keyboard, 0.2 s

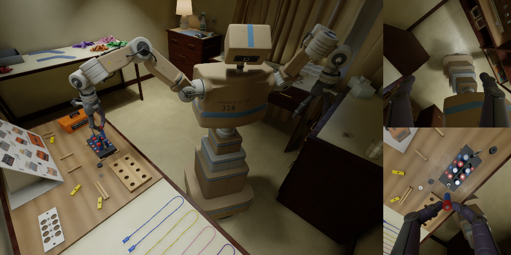R -407 554 664, 1 100 -1, 13 1 99, 12, tips 0 -14 145, 0 14 146. L 507 443 644, 0 100 0, -97 0 -25, 126, tips 0 75 146, 0 -74 147. Base. Camera 1556, 1 64 77, 100 -2 0

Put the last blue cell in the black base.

R> a31 f5 w36 x12
